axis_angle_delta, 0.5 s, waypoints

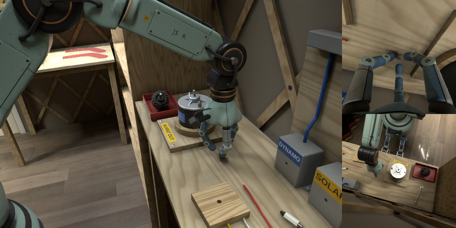R 538 4 30, 0 1 -100, 17 99 1, 24, tips 0 -20 146, 17 10 147, -17 10 146. Base. Camera 286 -496 442, 21 85 -48, 96 -27 -6

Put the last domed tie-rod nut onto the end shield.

position: 0.0 0.0 -1.5; rotation: -0.08 -0.96 -0.25 0.1; gripper: 2.3; thumb: 0.0 0.0 0.0; index: 0.0 0.0 0.0; middle: 0.0 0.0 0.0
